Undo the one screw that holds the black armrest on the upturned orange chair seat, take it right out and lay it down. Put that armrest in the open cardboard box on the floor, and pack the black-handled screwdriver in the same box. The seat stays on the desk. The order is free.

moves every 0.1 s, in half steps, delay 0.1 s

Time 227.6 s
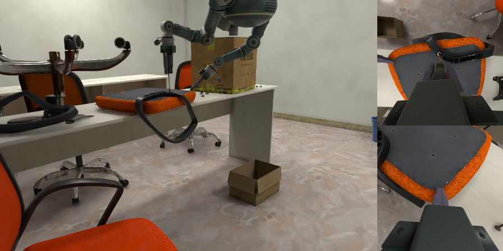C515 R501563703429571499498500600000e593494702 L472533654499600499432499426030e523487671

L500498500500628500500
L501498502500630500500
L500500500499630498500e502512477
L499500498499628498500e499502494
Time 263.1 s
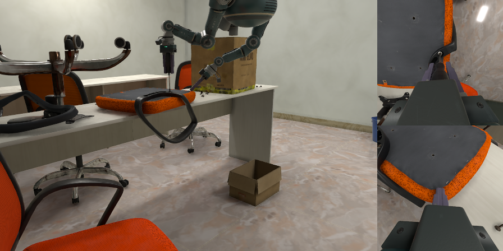C515 R501563703429571499498500600000e593494702 L473533654501600501596500472030e523488669

L499498498499374503500e502482530
L499498498499374503500e504494513
L499498498499374503500e506504499
L497498499498374501500e505506493
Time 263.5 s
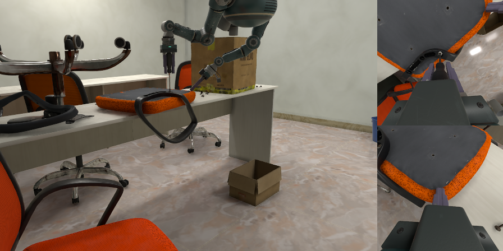C515 R501563703429571499498500600000e593495702 L473533654500600500584499554030e524486672

L497498499498372501500e505506493
L496498500498374501500e504504496
L496498500499374503500e505504497
L496498500499374503500e504502498
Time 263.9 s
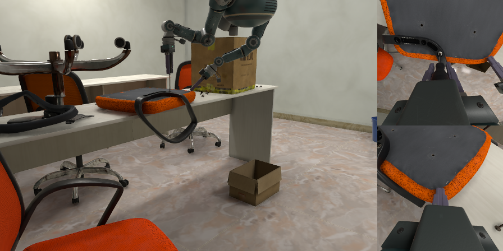C515 R501563703429571499498500600000e593494702 L474533654501600500513500599030e524486671

L496498500497374504500e504502498
L493498499496374502500e502500499
L493498499498374501500e501498502
L492498497499374503500e499498503
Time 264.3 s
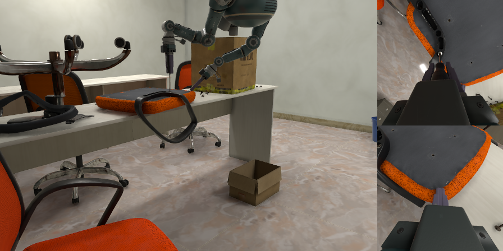C515 R501563703429571499498500600000e592494702 L473533655501600500434500575030e524486671

L492498497497372504500e499496507
L492498497496374502500e499496507
L491498495496372502500e499494507
L493498495499372503500e499494507
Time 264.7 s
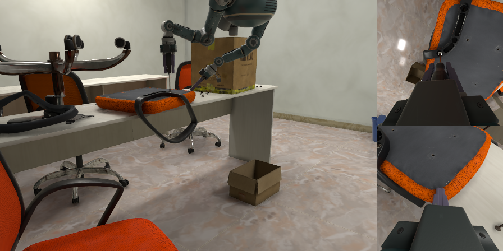C515 R501563703429571499498500600000e593494702 L473533655501600500400501498030e523485672

L495498494499372503500e498492510
L495498494496374502500e498494510
L495498494496386502500e499494507
L496492496498448501500e498496505
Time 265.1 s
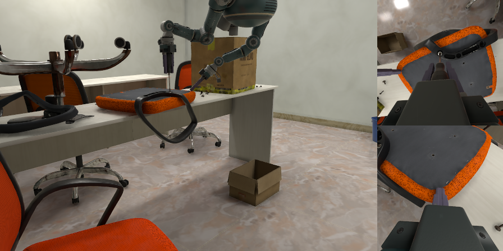C515 R501563703429571499498500600000e593495702 L472533655501600500437501423030e522484674

L496486496498522501500e501502497
L497488499498584501500
L500494500498614501500
L503498501500626500500
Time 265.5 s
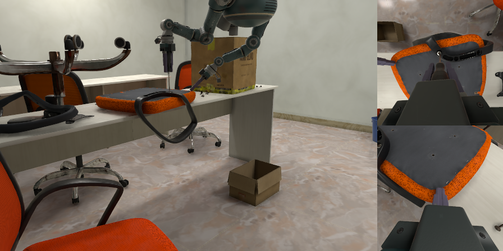C515 R501563703429571499498500600000e593494702 L472531655500600499423499437030e523486671

L503498501500630500500
L502500499499628498500e503518470
L502500499499630498500e500508487
L502498499501628497500e500502500
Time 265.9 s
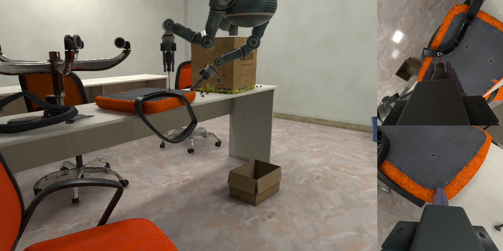C515 R501563703429571499498500600000e593494702 L473531655499600499402500520030e524490666

L501498497500628500500e501500502
L500498496500628500500e501500502
L500500496500630500500e500500500
L500498496500628500500e500500500
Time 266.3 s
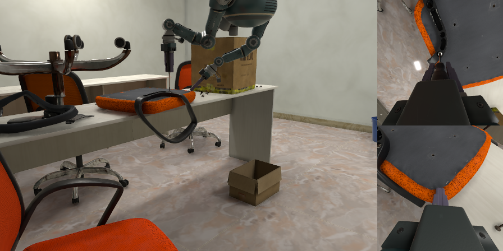C515 R501563703429571499498500600000e593495702 L473531655500600500453500589030e524490666

L497498495498628501500e500498500
L497498495498630501500e498498501
L497500495497630499500e497500499
L496498496499630498500e497500499
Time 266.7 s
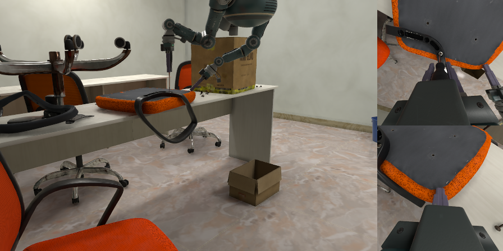C515 R501563703429571499498500600000e593494702 L473531654500600500539500592030e524490666

L496498496500630500500e497500499
L494498496500630500500e497500499
L495498498498630501500e497500499
L493498499498630501500e497500499
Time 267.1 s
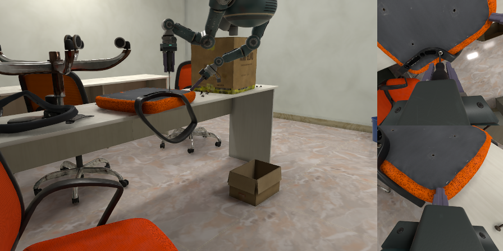C515 R501563703429571499498500600000e593494702 L473531653500600500596500528030e524490665

L495500498500624500500e497500499
L496502500500600500500e500502496
L499502503500572500500
L499504503500538500500
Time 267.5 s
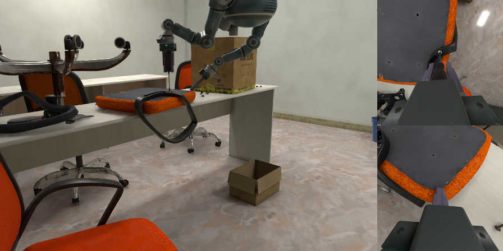C515 R501563703429571499498500600000e593494702 L472532654500600500589500454030e524490664

L497504499500516500500
L496502496
L495500494e497498504
L494500492
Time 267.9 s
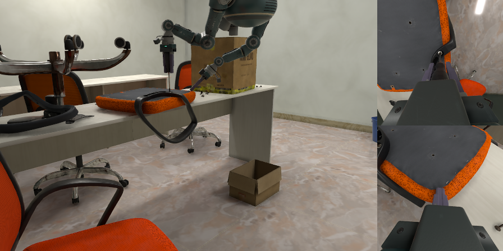C515 R501563703429571499498500600000e593494702 L472532654500600500582500443030e523491663

L495500494
L495500494
hold
hold
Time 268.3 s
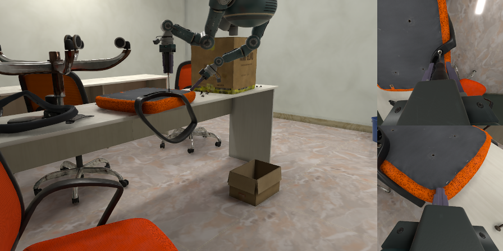C515 R501563703429571499498500600000e593494702 L472533653500600500583500444030e523490663

hold
L500492500
L501488502e498496510
Le501494511
L499498503
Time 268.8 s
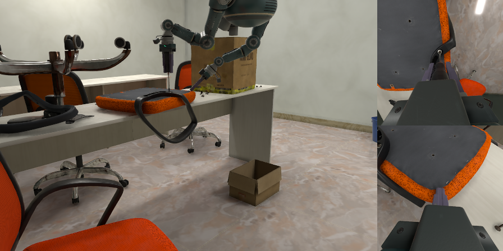C515 R501563703429571499498500600000e593494702 L472531653500600500583500444030e523490665

L499504503
L498506501
L500504500
L500500500
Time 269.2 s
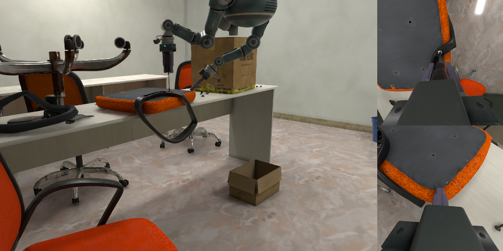C515 R501563703429571499498500600000e592494702 L472532653500600500583500444030e523490665

L501498502
L501498502
L502500504
hold
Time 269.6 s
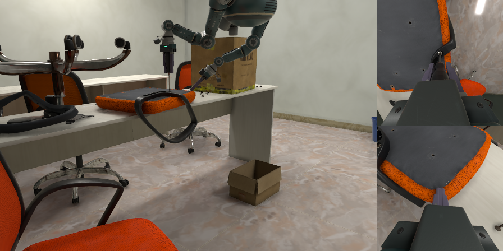C515 R501563703429571499498500600000e592494702 L473532654500600500583500444030e524490665

L499500503
hold
L498500501
L500500500
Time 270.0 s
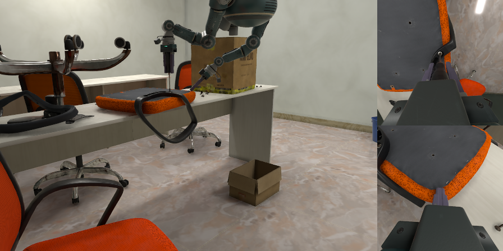C515 R501563703429571499498500600000e593494702 L473533654499600499583500444030e525490665

hold
hold
hold
L496500497502486499500
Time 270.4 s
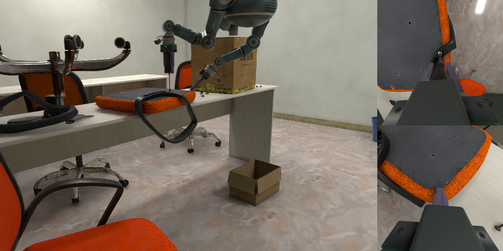C515 R501563703429571499498500600000e593494702 L473533654499600499583500444030e525490665

L495500494502466499500
L495498494502430499500
L497498495500398500500
L500498496498380501500
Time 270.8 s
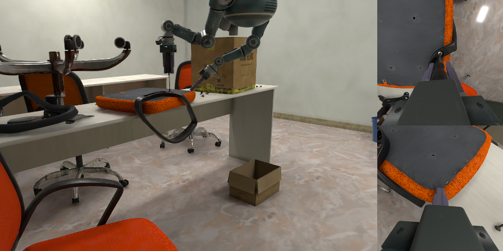C515 R501563703429571499498500600000e592494702 L473533654500600500596500473030e523487669

L500498496499374503500e501482529
L499498498499372503500e504494512
L499498498498374501500e504504498
L497498499498374501500e504508494
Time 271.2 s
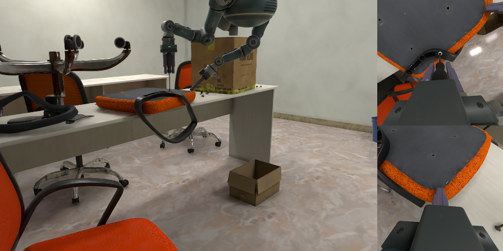C515 R501563703429571499498500600000e593494702 L473533654500600500584500555030e524486672

L497498499498372501500e505506491
L497498499499372503500e505506493
L496498500499372503500e504502498
L496498500498374501500e502502499
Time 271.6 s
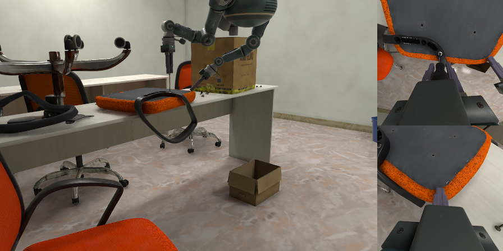C515 R501563703429571499498500600000e593495702 L474533654500600501513499599030e524486671

L494498501498372501500e502500499
L493498499499372503500e503500501
L493498499499372503500e500498504
L493498499497374504500e500498504
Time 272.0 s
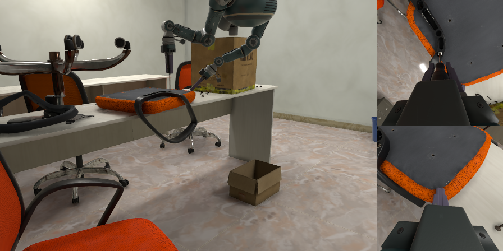C515 R501563703429571499498500600000e593494702 L473533655501600501433500574030e524486671

L492498497496372502500e499496507
L492498497497374504500e499496507
L491498495499372503500e499494507
L493498495497374504500e499494507
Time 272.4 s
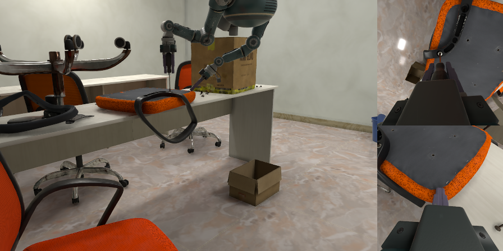C515 R501563703429571499498500600000e593495702 L473533655501600501400501497030e523485673

L493498495496372502500e499492507
L493498495496372502500e498492510
L495496494496384502500e498492510
L495490494497448504500e499496507
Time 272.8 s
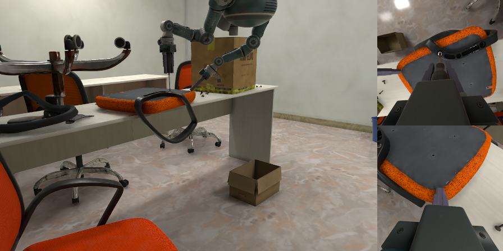C515 R501563703429571499498500600000e593494702 L472533655501600501437501422030e522484674

L496486496497522504500e501502497
L498488501500584500500e505514482
L501494502499614498500e504524467
L503498501500626500500
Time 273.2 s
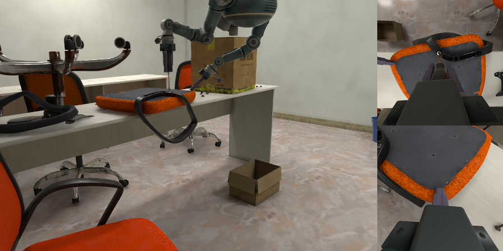C515 R501563703429571499498500600000e593494702 L472531655499600499423499436030e523486671

L502500499500628500500
L502500499499630498500e502518472
L502498499499630498500e499506489
L502498499502630499500e501500502
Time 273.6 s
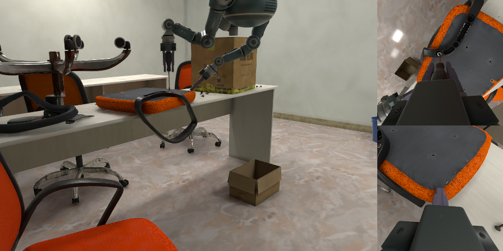C515 R501563703429571499498500600000e593495702 L473531655500600499402500519030e524490666

L501498497500630500500e501498502
L498498496500628500500e501500502
L500498496498630501500e500500500
L499500494500630500500e500500500
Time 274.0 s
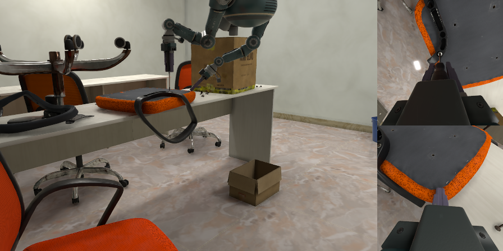C515 R501563703429571499498500600000e593495702 L473531655500600500452500588030e524490666

L500500496497632499500e500500500
L498498496497630499500e498498501
L496498497498628501500e497500499
L496498496500630500500e497500499
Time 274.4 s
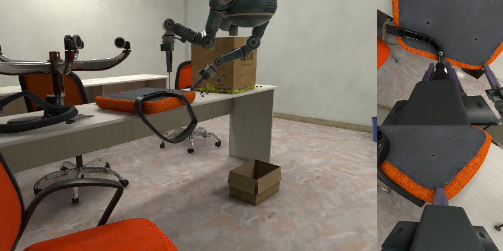C515 R501563703429571499498500600000e593494702 L473531654500600499538501592030e524489666

L496498496500628500500e497500499
L496498496500630500500e497498499
L495498498500632500500e497500499
L495498498498630501500e497500499
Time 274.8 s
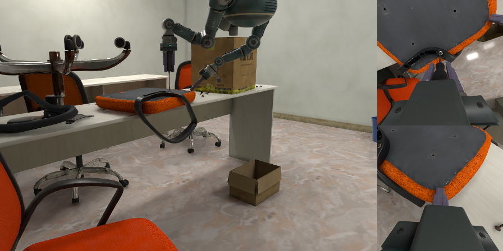C515 R501563703429571499498500600000e593494702 L473531653500600500596500529030e524489666

L495498498498626501500e497500499
L496502500498600501500e500502496
L499504503500572500500
L499504503500538500500e503504496
